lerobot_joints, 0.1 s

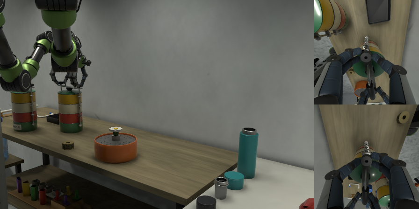R joints -49 48 60 -25 -77 -141, 566 277 1065, -1 -1 -100, -99 -16 1, 23, tips 0 -22 145, 12 18 147, -12 18 147. L joints 28 22 105 26 -95 148, 566 425 1066, -1 -1 -100, 97 -25 -1, 25, tips 0 21 146, 12 -20 147, -12 -23 147. Torso joints 705. Base. Camera -538 -1051 1322, 79 58 -21, 60 -80 2
{"right_j1.pos": -49.4, "right_j2.pos": 47.5, "right_j3.pos": 60.4, "right_j4.pos": -25.1, "right_j5.pos": -77.1, "right_j6.pos": -141.0, "right_grip.pos": 18, "right_thumb_x.pos": 0.0, "right_thumb_y.pos": -22.1, "right_thumb_z.pos": 144.6, "right_index_x.pos": 11.5, "right_index_y.pos": 18.5, "right_index_z.pos": 146.9, "right_middle_x.pos": -11.5, "right_middle_y.pos": 18.0, "right_middle_z.pos": 146.5, "left_j1.pos": 27.9, "left_j2.pos": 22.2, "left_j3.pos": 105.1, "left_j4.pos": 26.0, "left_j5.pos": -95.4, "left_j6.pos": 147.6, "left_grip.pos": 20, "left_thumb_x.pos": 0.0, "left_thumb_y.pos": 21.1, "left_thumb_z.pos": 146.0, "left_index_x.pos": 11.5, "left_index_y.pos": -19.7, "left_index_z.pos": 146.7, "left_middle_x.pos": -11.5, "left_middle_y.pos": -22.6, "left_middle_z.pos": 147.1, "t1.pos": 705.2, "forward.pos": 0.0, "left.pos": 0.0, "turn_left.pos": 0.0}

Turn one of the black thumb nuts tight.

{"right_j1.pos": -47.2, "right_j2.pos": 44.9, "right_j3.pos": 65.1, "right_j4.pos": -10.0, "right_j5.pos": -71.3, "right_j6.pos": -165.1, "right_grip.pos": 14, "right_thumb_x.pos": 0.0, "right_thumb_y.pos": -19.1, "right_thumb_z.pos": 145.8, "right_index_x.pos": 11.5, "right_index_y.pos": 18.1, "right_index_z.pos": 146.7, "right_middle_x.pos": -11.5, "right_middle_y.pos": 13.5, "right_middle_z.pos": 146.5, "left_j1.pos": 24.9, "left_j2.pos": 20.3, "left_j3.pos": 107.9, "left_j4.pos": 10.7, "left_j5.pos": -89.5, "left_j6.pos": 166.7, "left_grip.pos": 11, "left_thumb_x.pos": 0.0, "left_thumb_y.pos": 15.9, "left_thumb_z.pos": 146.0, "left_index_x.pos": 11.5, "left_index_y.pos": -13.9, "left_index_z.pos": 146.7, "left_middle_x.pos": -11.5, "left_middle_y.pos": -16.2, "left_middle_z.pos": 147.0, "t1.pos": 705.2, "forward.pos": 0.0, "left.pos": -0.1, "turn_left.pos": 0.0}
